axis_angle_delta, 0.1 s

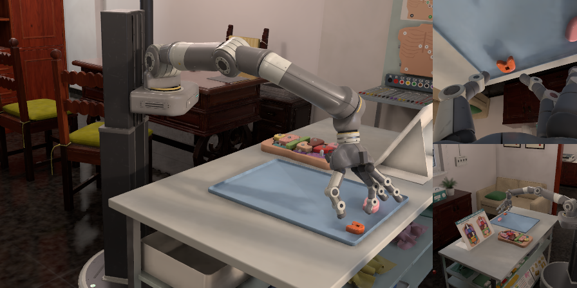R 749 -505 889, 19 -28 -94, 84 55 0, 63, tips 0 -44 176, 30 125 157, 0 42 178, -30 124 157. Base. Camera 596 -1759 1450, -17 93 -31, 98 19 4

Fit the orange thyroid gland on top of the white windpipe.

position: 0.1 0.1 0.0; rotation: -0.92 -0.38 -0.12 0.4; gripper: 6.4; thumb: 0.0 0.0 0.0; index: 0.0 0.0 0.0; middle: 0.0 0.0 0.0; ring: 0.0 0.0 0.0
base: 0.0 0.0 0.0
